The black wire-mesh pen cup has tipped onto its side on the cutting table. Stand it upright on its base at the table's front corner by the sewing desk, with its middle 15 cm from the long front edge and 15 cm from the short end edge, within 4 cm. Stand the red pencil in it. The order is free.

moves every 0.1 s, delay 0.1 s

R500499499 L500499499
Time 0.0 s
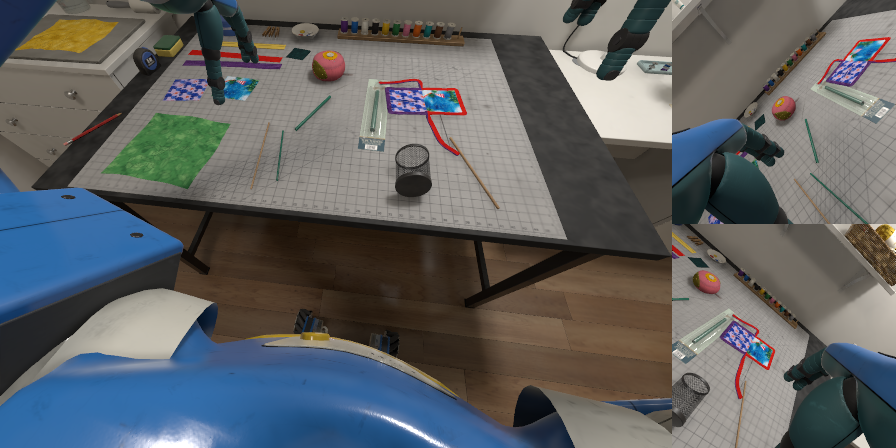C560 R562529324500600500523500597096t515488623i521606624m504606625e621513258 L456553350500600500477500403096t515512623i521394624m504394625e379542304

R499501500500498501500
R498505503499495501500
R497510506498491502500
R495515510497486504500
R494519513497483505500
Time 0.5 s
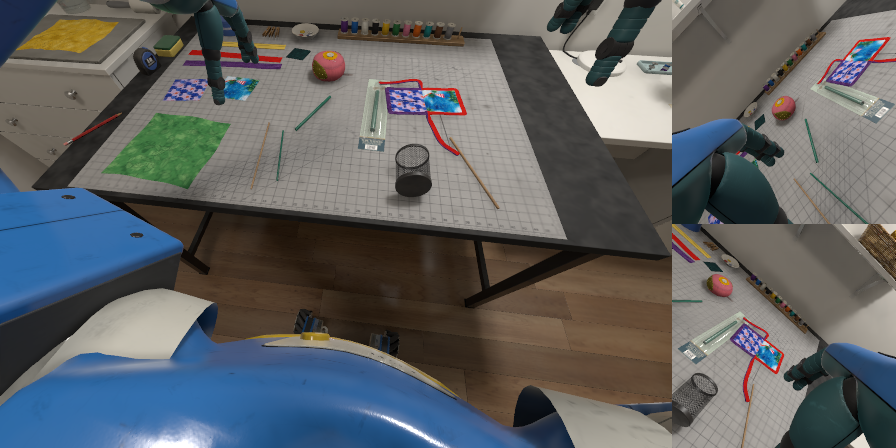C560 R560532326498600498514503599096t515488623i521606624m504606625e621515258 L456553351500600500477500403096t515512623i521394624m504394625e379542304

R494522514497482505500
R494522514496482505500
R493522514496481505500
R492522514496481505500
R492521514497481505500
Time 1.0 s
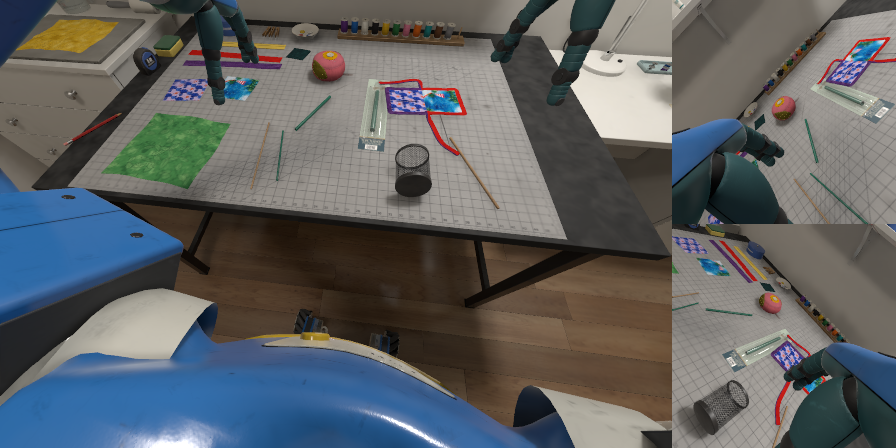C560 R557544334491599489481509598096t515488623i521606624m504606625e623523262 L456553351500600500477500403096t515512623i521394624m504394625e379542304

R492521514497482505500
R492521514496482505500
R493522515496481505500
R493522515496481505500
R492522514497481505500
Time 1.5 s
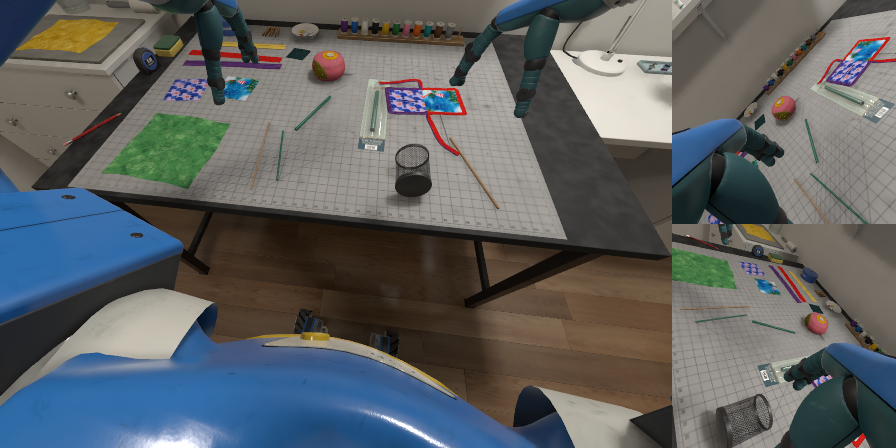C560 R553555341488597478448513585096t515488623i521606624m504606625e621534270 L456553350500600500477500403096t515512623i521394624m504394625e379542304

R491522514497482505500
R492521514496482505500
R492521514496482505500
R492521514496481505500e480515523
R492521513497481505500e478511524
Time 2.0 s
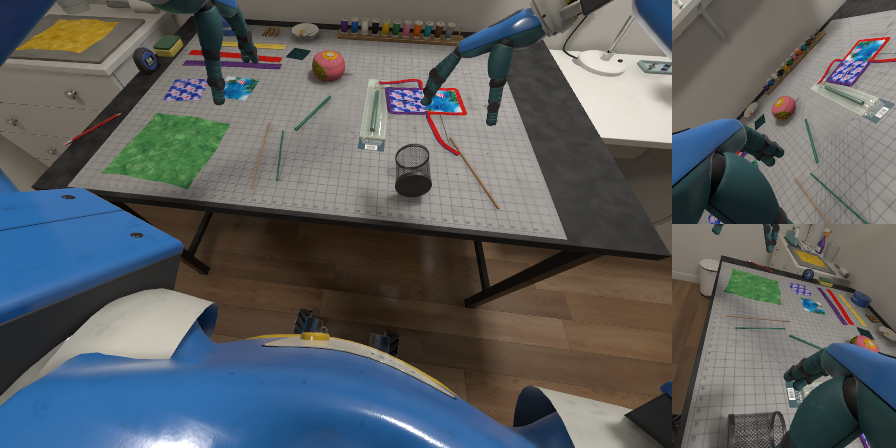C560 R548567349488594467423512562096t515488623i521606624m504606625e613544282 L456553350500600500477500403096t515512623i521394624m504394625e379542303

R493520513497481505500
R493519512497482505500
R494518511496482504500
R494517510496483504500
R494521510497485504500
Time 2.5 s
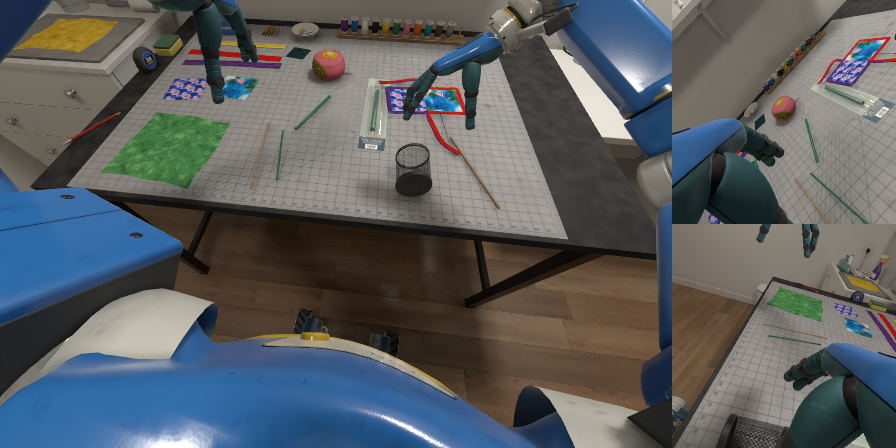C560 R545577355493590458406507532096t515488623i521606624m504606625e600549294 L456553350500600500477500403096t515512623i521394624m504394625e379542304

R493529510498487503500
R494530509499489502500
R496523506499492502500
R499512502499495501500
R500504499500498500500
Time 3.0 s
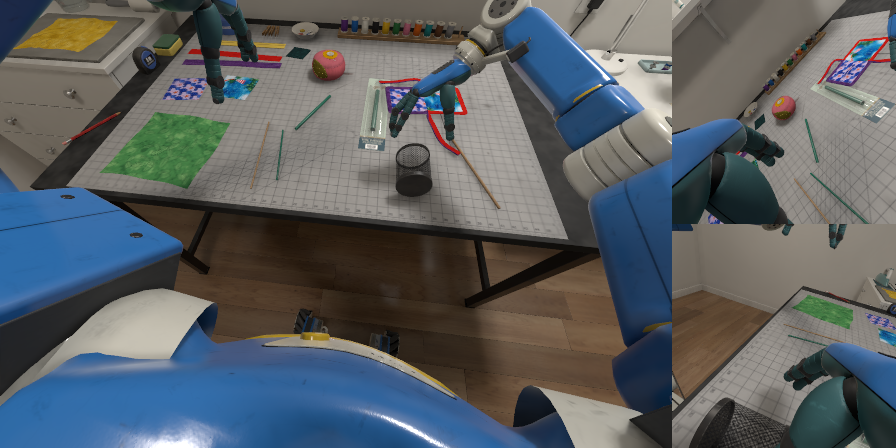C560 R542590360496588453401503513096t515488623i521606624m504606625e585554302 L456553350500600500477500403096t515512623i521394624m504394625e379542303

hold
L501498498
hold
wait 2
R501498498
R501497498
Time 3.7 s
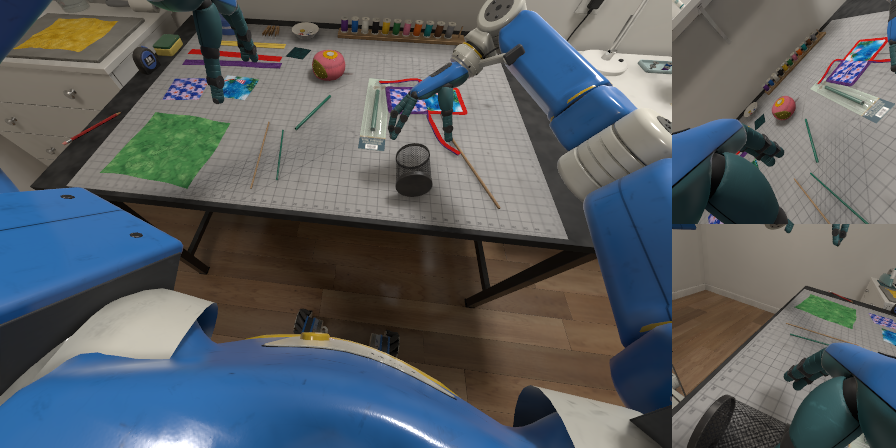C560 R542591360497588453401503512096t515488623i521606624m504606625e584554303 L456553350500600500477500403096t515512623i521394624m504394625e379542303

hold
R501498498
hold
hold
R500508496
R500518494
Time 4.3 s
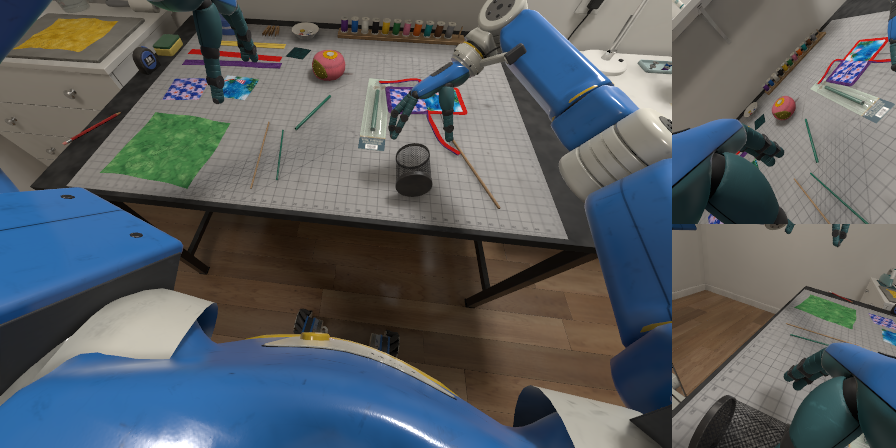C560 R542591360497588453401503512096t515488623i521606624m504606625e584554303 L456553350500600500477500403096t515512623i521394624m504394625e379542303

R501524492
R501525492
R500526491500501500500e506512494
R499525491
R500520493
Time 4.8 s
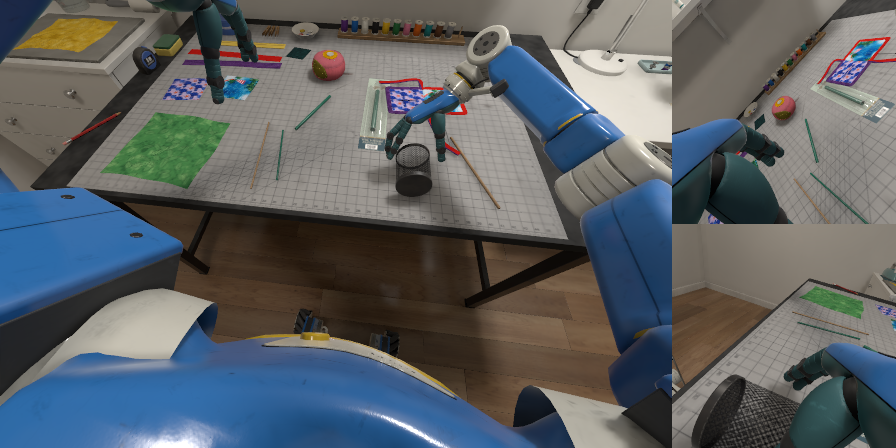C560 R542604356497588453401503513096t515488623i521606624m504606625e587561300 L456553350500600500477500403096t515512623i521394624m504394625e379542303

R500515494
R500507497
hold
hold
hold
Rt500511501i500489501m500488500
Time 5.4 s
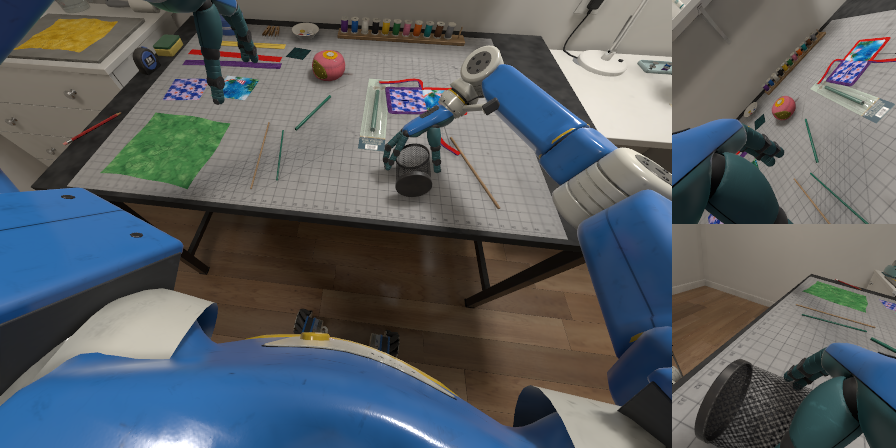C560 R542610355497588453401503513096t515488623i521606624m504606625e588565299 L456553350500600500477500403096t515512623i521394624m504394625e379542303

hold
Rt500513501i500487500m500488500
Rt500512500i500489500m500488500
Rt500512500i500494500m500488500
Rt500501500i500499500m500497500
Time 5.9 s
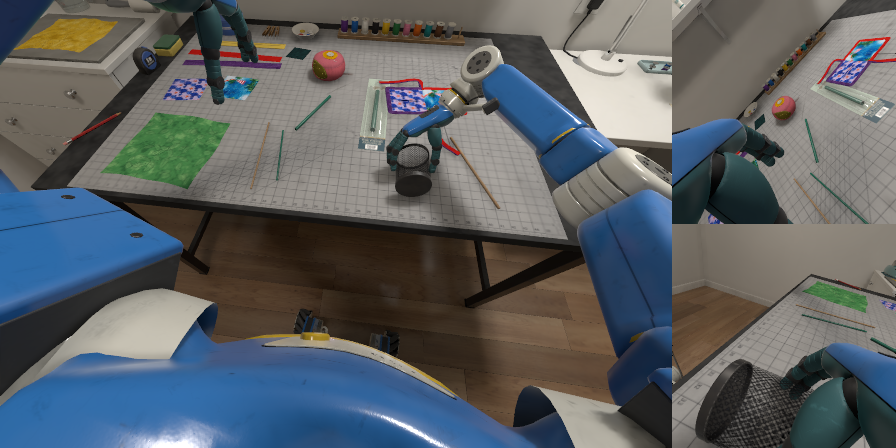C560 R542610355497588453401503513075t515501624i521591625m504590626e588565299 L456553350500600500477500403096t515512623i521394624m504394625e379542303

Rt500508501i500495501m500500499
Rt500516501i500490501m500498500
Rt501522500i500486500m500495499
Rm500494500
Ri499486500
Rm500494500
hold
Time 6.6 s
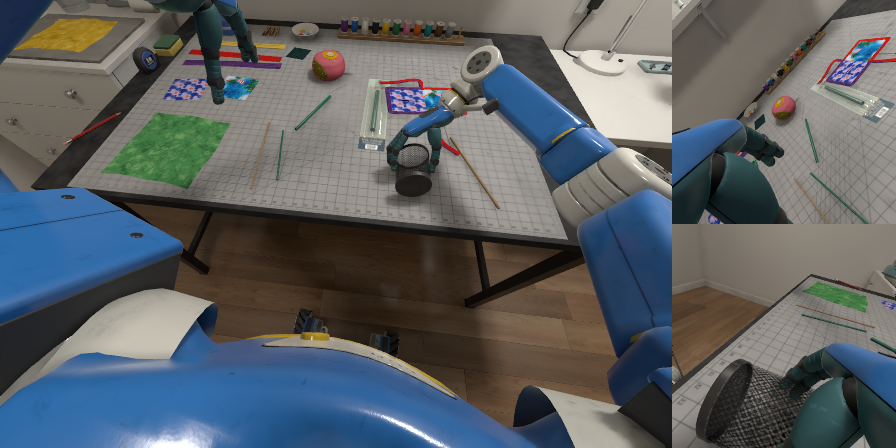C560 R542610355497588453401503513074t515502624i521591625m504590625e588565299 L456553350500600500477500403096t515512623i521394624m504394625e379542303

hold
R503487497504500500500
R507474497507500500500
R514460496511499499500
R520454494513499499500
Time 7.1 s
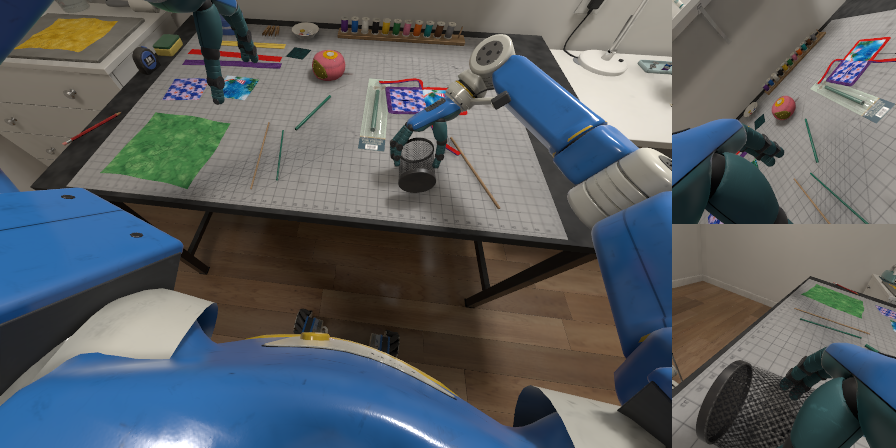C560 R544604354497591459401503513074t515502624i521591625m504590625e592563297 L456553350500600500477500403096t515512623i521394624m504394625e379542303

R528462492515499499500
R535474491516499499500
R539485491518499499500e534494469
R540491491519499500500e533495466
R544496491519499499500
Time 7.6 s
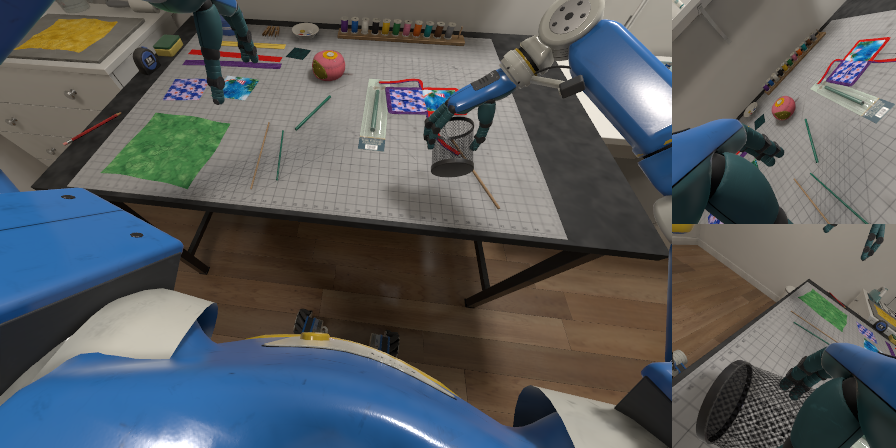C560 R560590352500599487401502512074t515502624i521591625m504590625e609557285 L456553350500600500476500403096t515512623i521394624m504394625e379542303

R547498490519499499500
R549500490519498499500
R550500490519498499500
R550501490519499499500
R549501489519499499500
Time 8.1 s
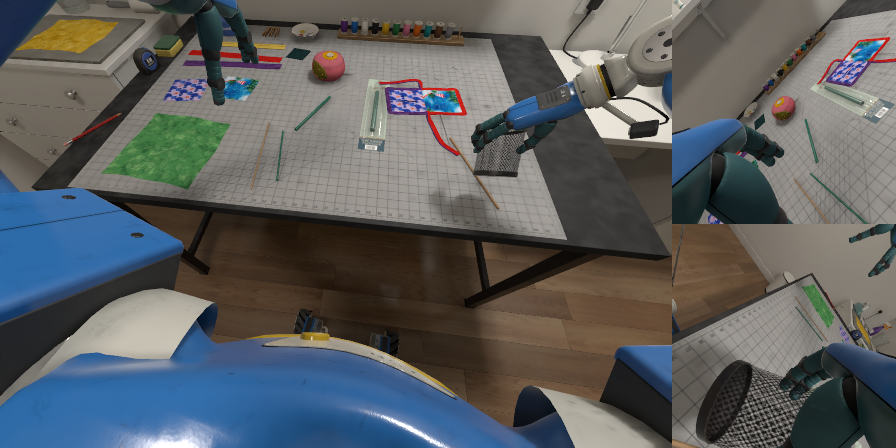C560 R584590349502598522400500510074t515502624i521591625m504590625e623558264 L456553350500600500477500403096t515512623i521394624m504394625e379542303

R550501489519499498500e514500457
R549501490519499498500e511499459
R549502490520499498500
R550502491520499499500
R550502491519499499500
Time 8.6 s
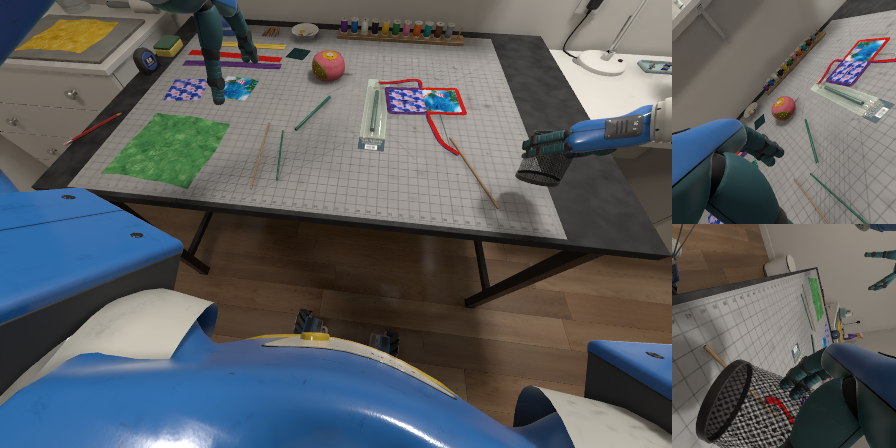C560 R610591346504584554400499508074t515502625i521591625m504590625e630558242 L456553350500600500477500403096t515512623i521394624m504394625e379542304

R549503491519499498500
R545504491520499498500
R541505492519499498500e497517486
R536508493516499498500e496517492
R530510495513499498500e495518498
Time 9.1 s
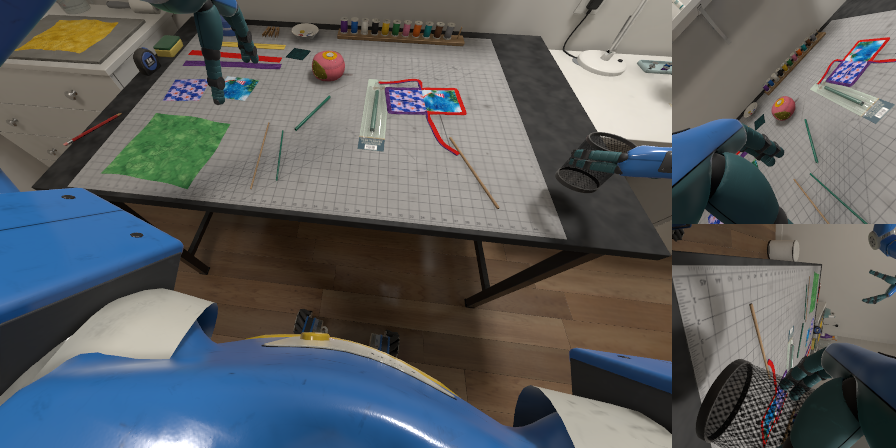C560 R634593343504561579400499505074t515502625i521591625m504590625e629566230 L456553351500600500477500403096t515512623i521394624m504394625e378542304

R523517496510499499500e494518501
R519523496508500499500
R513522497506500499500
R507517498505500500500
R502509499
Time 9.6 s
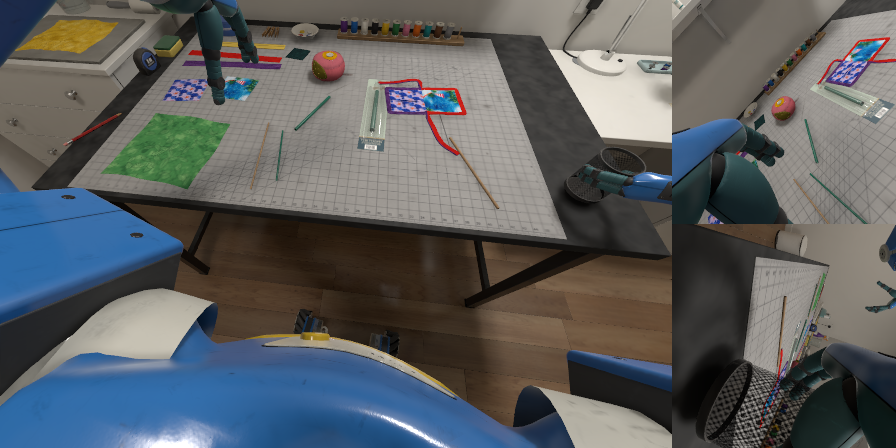C560 R644603341503548588400500504074t515502625i521591625m504590625e626575230 L456553351500600500477500403096t515512623i521394624m504394625e378542304

hold
hold
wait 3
R498497500
Rt499519500
hold
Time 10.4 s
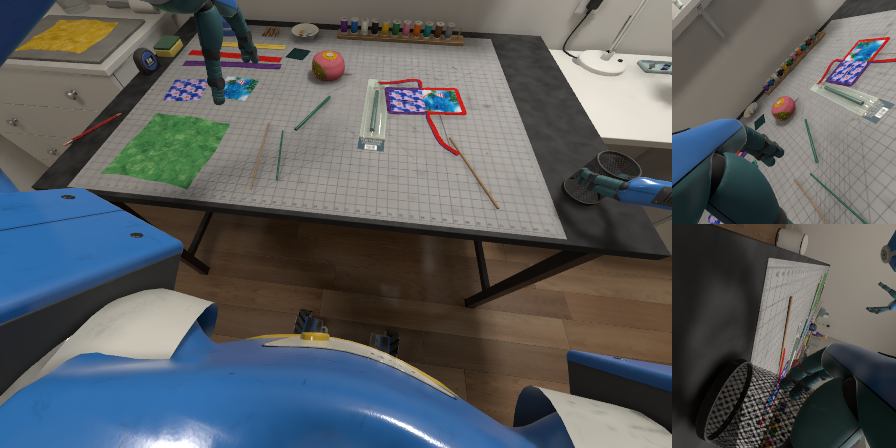C560 R645605341503547588400500504074t515502625i521591625m504590625e625577231 L456553351500600500477500403096t515512623i521394624m504394625e378542304

hold
R499499499
R499501499
R499504499
R499504499
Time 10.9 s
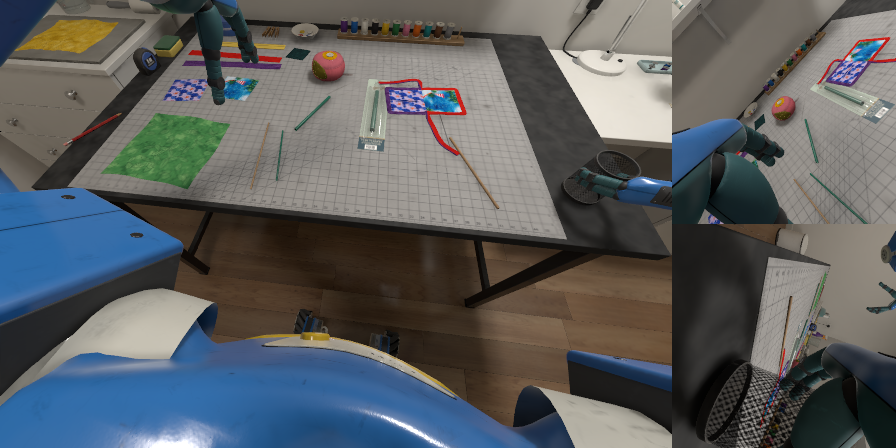C560 R644605341504547588400500504074t514502625i521591625m504590625e625577231 L456553351500600500477500403096t515512623i521394624m504394625e378542304

R499504499
R499504499
R499505499
R499497499t502520500
hold
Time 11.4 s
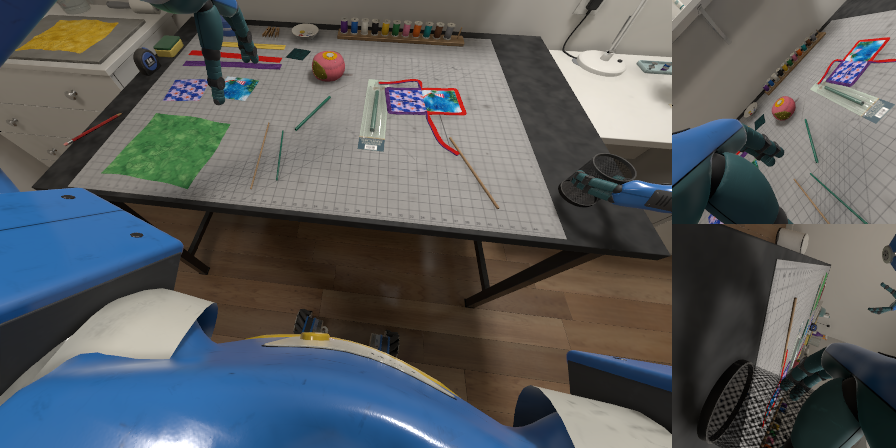C560 R645607342503546589400499504074t513502624i520591625m503590625e625579232 L456553351500600500477500403096t515512623i521394624m504394625e379542304

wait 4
Rt500511501i500493501m500497500
Rt500501500i500499500m500499500
Rt500498500i500502500m500502500
Rt500496500i500504500m500504500
Rt500492500i500509500m500511500
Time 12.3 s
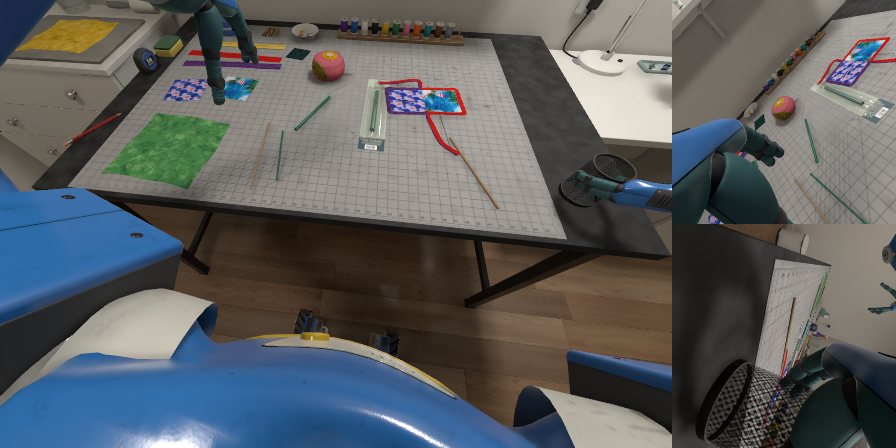C560 R645607341504547588400500504078t515499624i521593625m504592626e625578231 L456553351500600500477500403096t515512623i521394624m504394625e379542304

Rt500488498i500510499m500514499
R499499499t501492498i500507499m500511499
Ri500504499m500505500
hold
Ri500501500
hold
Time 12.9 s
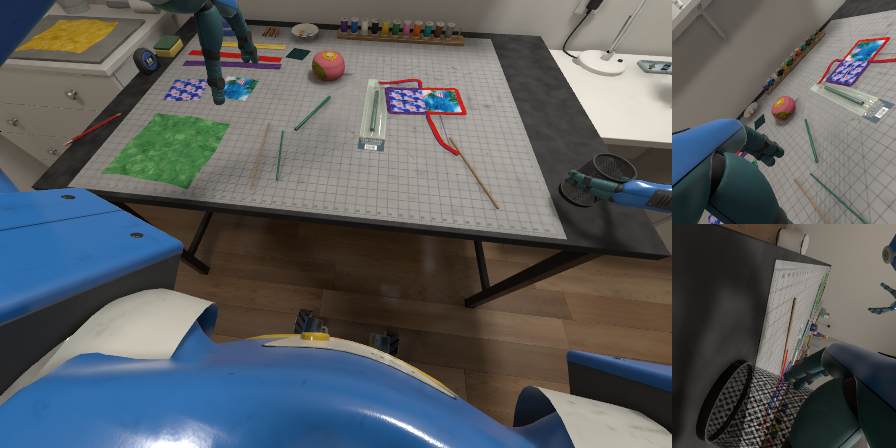C560 R644607341504547588400500504096t515488623i521606624m504606625e625579231 L456553351500600500477500403096t515512623i521394624m504394625e379542304

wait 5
R499493497
R499482493
R499469488
R498457484
R498448482e509474481
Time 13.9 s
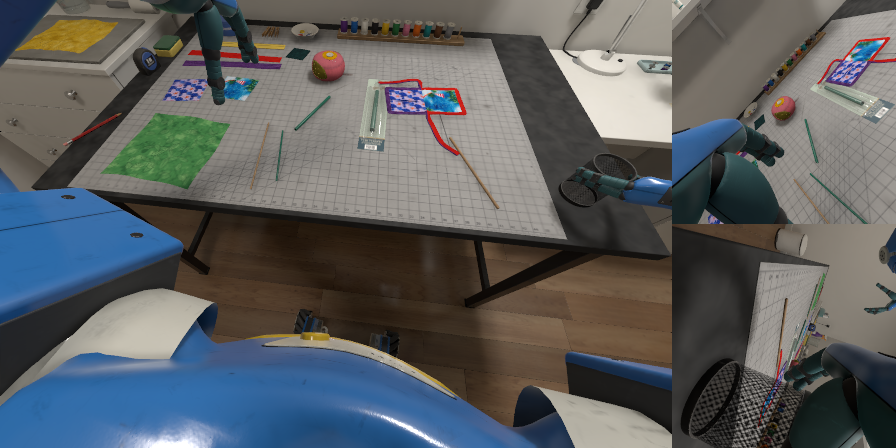C560 R644601339504547588400500504096t516488623i521606624m504606626e626576228 L456553350500600500477500403096t515512623i521394624m504394625e378542304

R499443484e508470483
R499443489e507472492
R499446495e505475498
R499454498e504479502
R499467499e503484503
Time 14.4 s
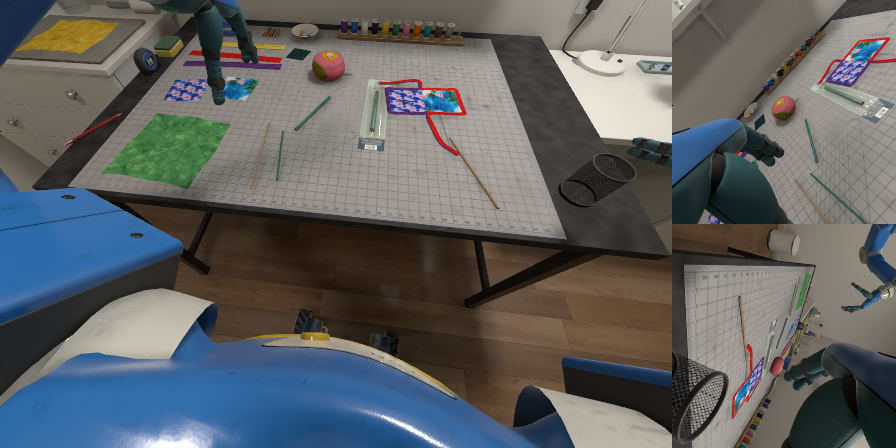C560 R644574333504547588400500504096t516488623i521606624m504606626e630562221 L456553351500600500477500403096t515512623i521394624m504394625e379542304

R499480499
R499490500
hold
hold
hold
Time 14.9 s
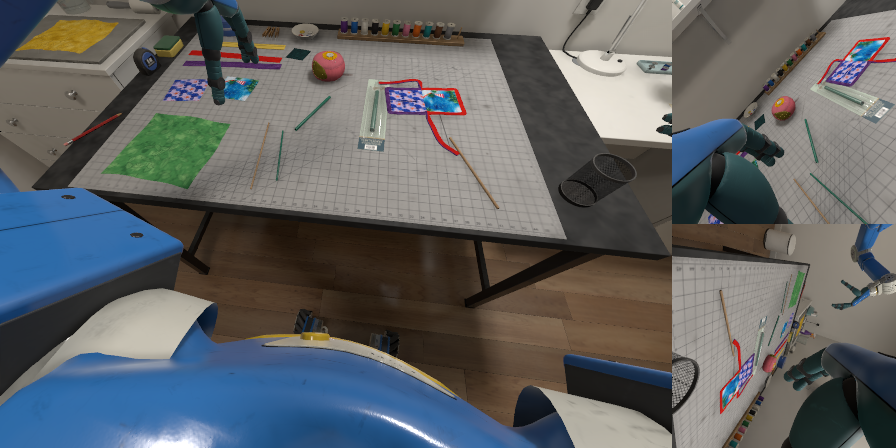C560 R644564333504547588400500504096t515488623i521606624m504606626e631558222 L456553351500600500477500403096t515512623i521394624m504394625e379542304

hold
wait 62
B500503501
B502514502
B505529504
R493496501 B506543506
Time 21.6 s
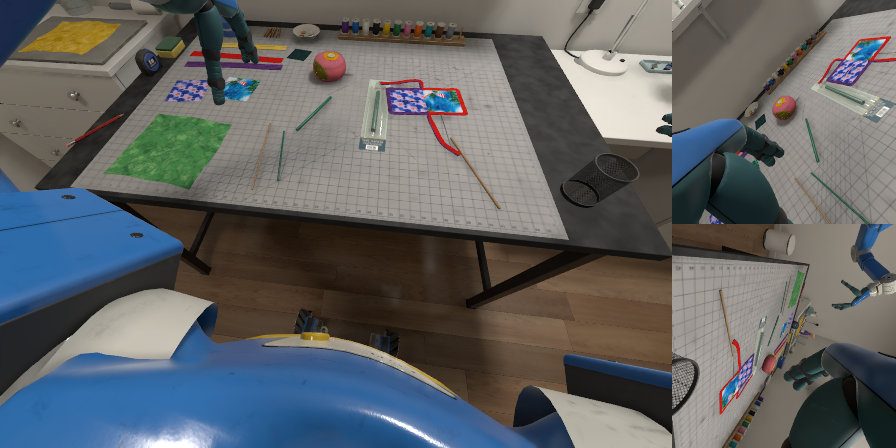C560 R644565333503547588400499504096t516488623i521606624m504606626e628558223 L456553351499600500476500403096t515512623i521394624m504394625e376542304

B507551508
B507552508
B507547507
B505536506
B503522504
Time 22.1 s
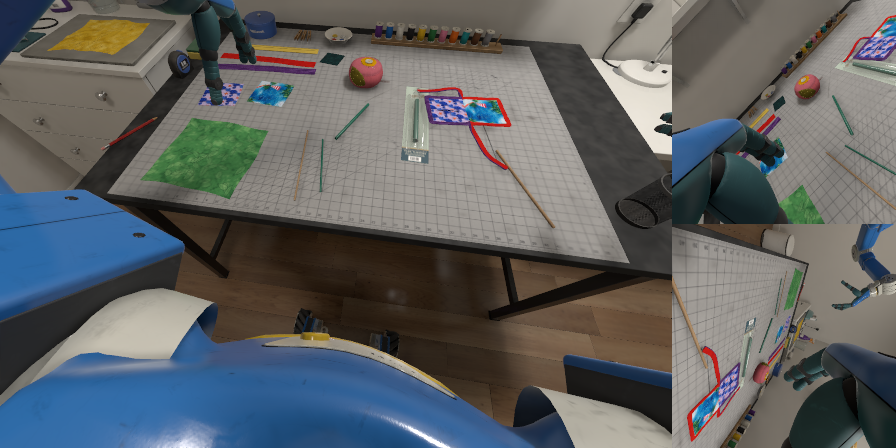C560 R644564333504547588400501504096t515488623i521606624m504606626e632558221 L456554351501600499477500403096t515512623i521394624m504394625e380542302

hold
hold
hold
hold
hold
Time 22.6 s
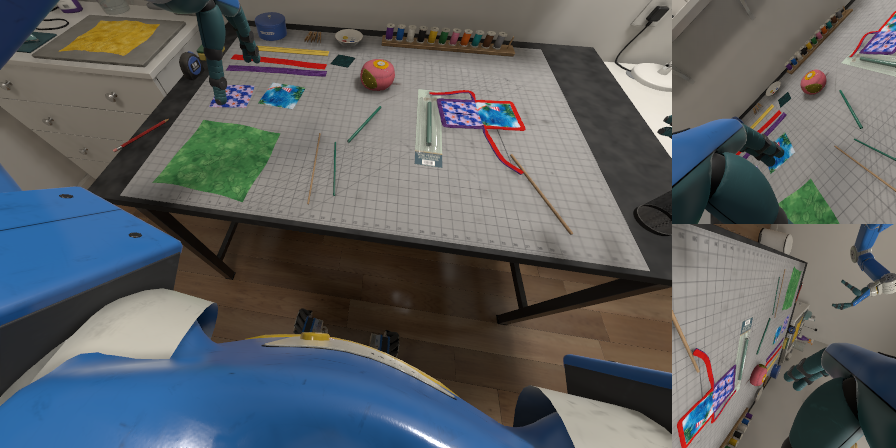C560 R645565333503547588400499504096t516488623i521606624m504606626e630558222 L457553350500600500476500403096t515512623i521394624m504394625e379542305

hold
hold
hold
hold
hold
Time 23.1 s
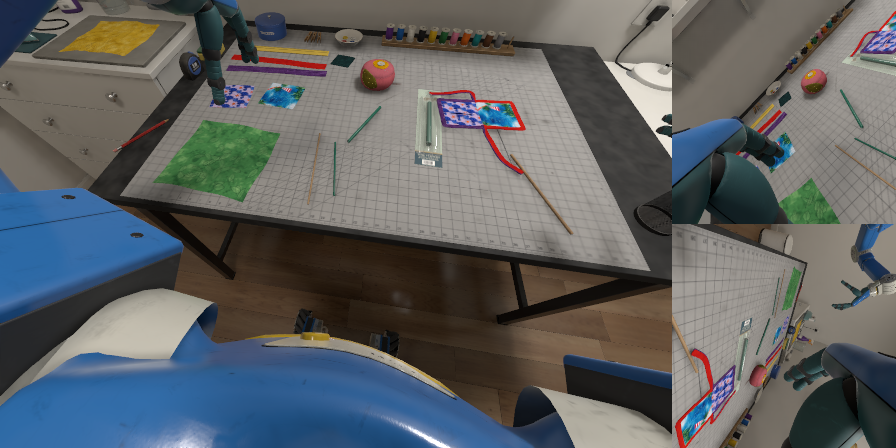C560 R644564333504547588400500504096t515488623i521606624m504606626e631558222 L456553351500600500477500403096t515512623i521394624m504394625e379542304

hold
hold
hold
hold
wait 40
Li499500500m500513500
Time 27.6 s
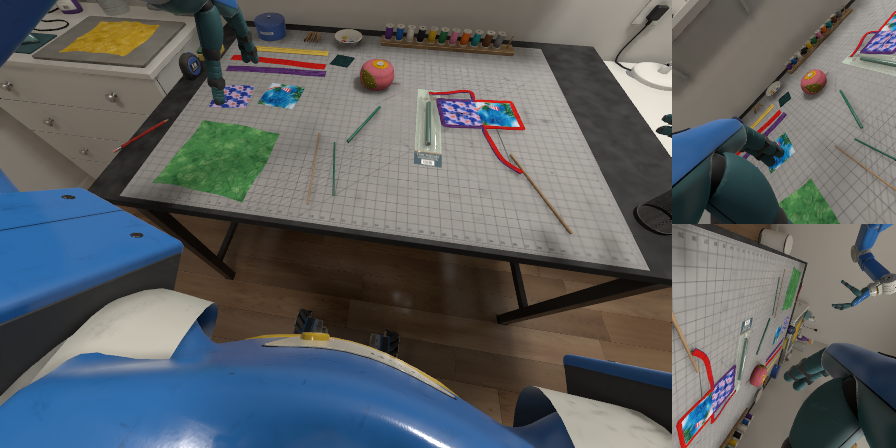C560 R644565333504547588400500504096t515488623i521606624m504606626e630558222 L456553351500600500477500403096t515512623i521394624m504394625e379542304

Li497500500m500539491
Li495500500m501556468
Li495500500m502545454
Lm502521461
hold
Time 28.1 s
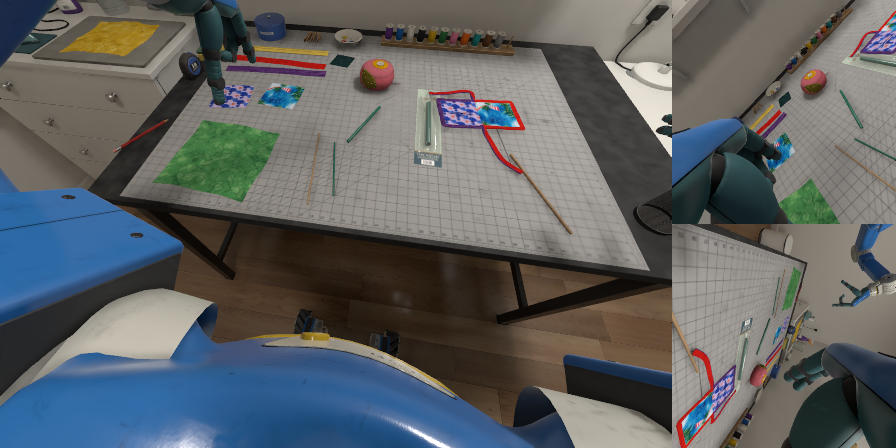C560 R644565333504547588400500504096t515488623i521606624m504606626e630558222 L456553351500600500477500403072t515512623i516395624m505455586e379542304

hold
hold
hold
L491503504500497500500t500497501i500506502
L482508509500494500500t500488501i500517498
L471515515500490500500t500489501i500516498
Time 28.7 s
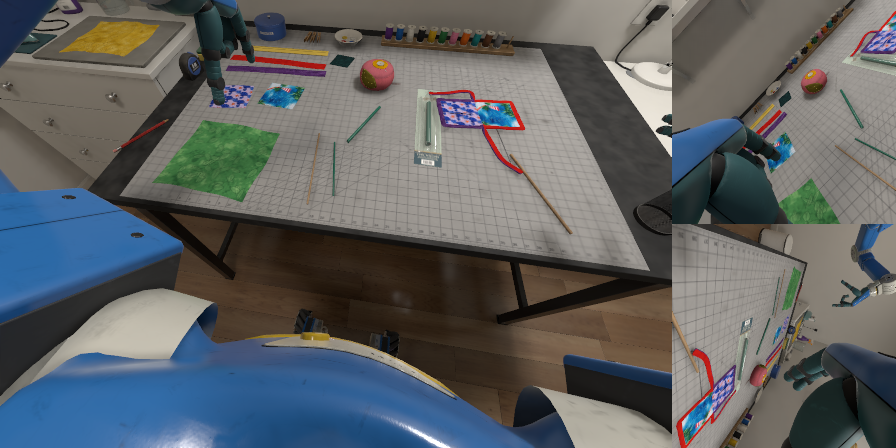C560 R644565333503547588400500504096t515488623i521606624m504606626e630558222 L455554351500600500478500403071t515512623i515396624m506456575e378542303

L464519520500488500500t500489500i500511493
L458522524500486500500t500491495i501512484
L456523525501485500500t500489488i501511486
L455524525501485500500t500488483i501510491
L456524525500485500500t500490487i501509498
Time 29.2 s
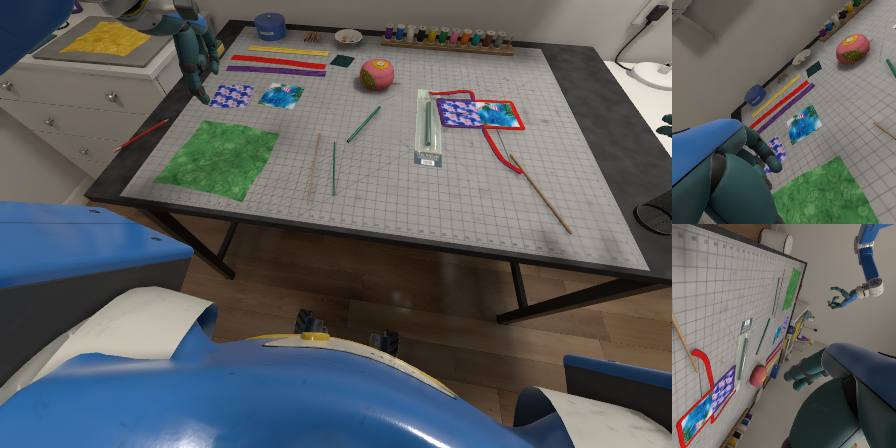C560 R644565333503547588400500504096t515488623i521606624m504606626e631558222 L437564362500600499499499400038t516492620i516423610m506456575e371543292

L456523525500484500500t501488493i501505500
L456523525501484500500t501490498i501505500
L456523525501485501500t501496499i501504500
L456524525500485501500i500503500
L456524525501485500500t500501500
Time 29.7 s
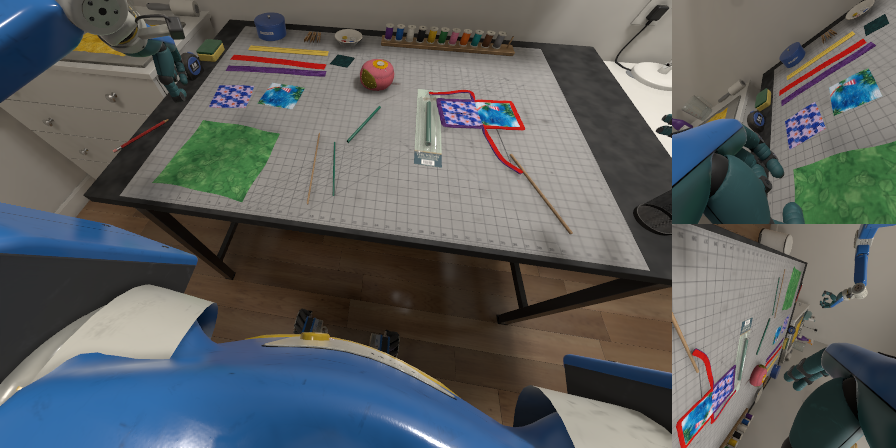C560 R644565333503547588400500504096t515488623i521606624m504606626e631558222 L415576376500600500526499404017t517476607i518432608m506456575e369546288

L457524525501485500500t500497500
L457523525501485501500t500496500
L457523526501484501500t500499499i500502499m500500499
L457523525500484500500t500497499i501504499m500500497
L458523525500485500500t500499500i500501500m499500500
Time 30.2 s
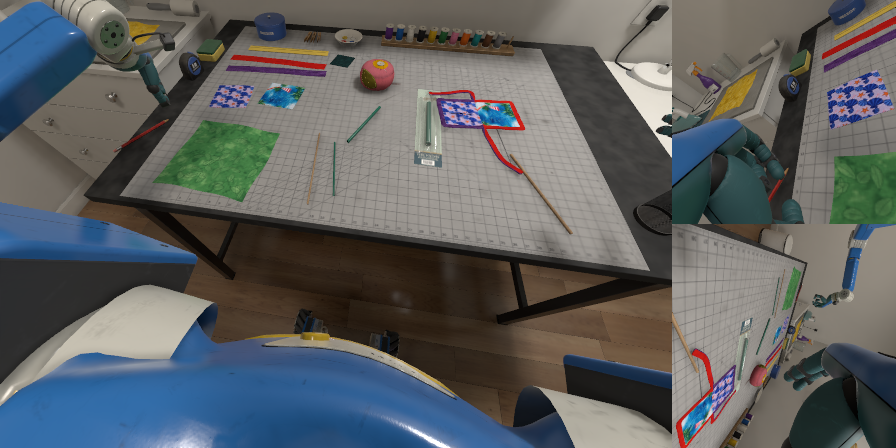C560 R644565333504547588400500504096t515488623i521606624m504606626e631558222 L392589389500600500552500414014t517474606i517434608m506456574e371553291

L458525525501484501500t500497500i500502500m500500499
L461526524501483501500t500500501i499498501m500500502
L466526521501486501500m500500501
L473526517501491501500i500498500
L479529513501493500500
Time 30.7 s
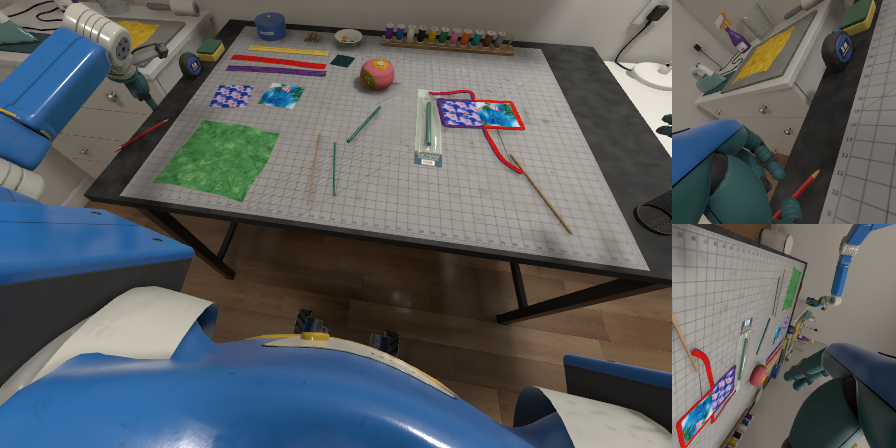C560 R644565333504547588400500504096t515488623i521606624m504606626e631558222 L371603401500600499573499432012t517472607i517435608m506457574e379562301

L484530510501494500500
L489525507501495500500
L494517505501497501500
L497508502
hold
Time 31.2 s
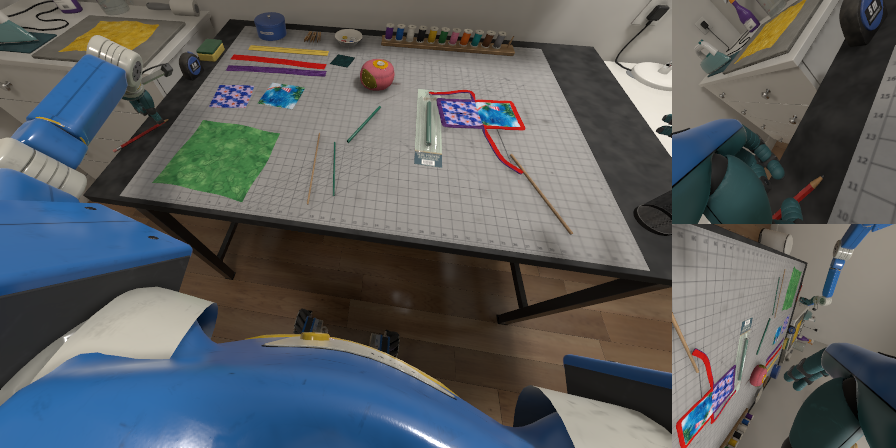C560 R644565333504547588400500504096t515488623i521606624m504606626e631558222 L363617406500600500580500439013t517473607i518434608m506457574e385567307

hold
hold
hold
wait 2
L499497498
hold
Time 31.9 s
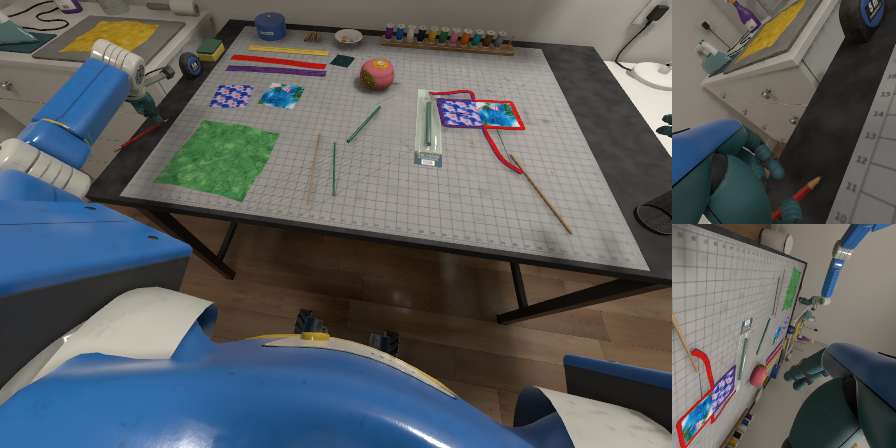C560 R644565333504547588400500504096t515488623i521606624m504606626e631558222 L363618407500600500580500439013t517473607i518434608m506457574e385568307

hold
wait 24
L500500499500499500500
L499501499
L498502499
L498503498500499499500
